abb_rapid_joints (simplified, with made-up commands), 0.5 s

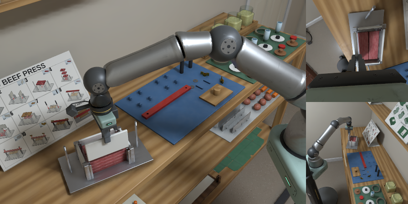R joints 15 53 25 58 -20 73 -14, 709 -35 176, 0 0 -100, 36 -93 0, 7. Torso joints 582. Base. Camera 624 676 892, -7 -77 -63, -99 10 -1
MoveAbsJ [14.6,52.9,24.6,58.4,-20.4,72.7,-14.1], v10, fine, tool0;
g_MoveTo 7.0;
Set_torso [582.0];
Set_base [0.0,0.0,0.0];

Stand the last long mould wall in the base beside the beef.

MoveAbsJ [14.7,53.5,24.3,60.2,-20.8,69.9,-14.1], v40, fine, tool0;
g_MoveTo 0.0;
Set_base [-0.1,0.0,0.0];
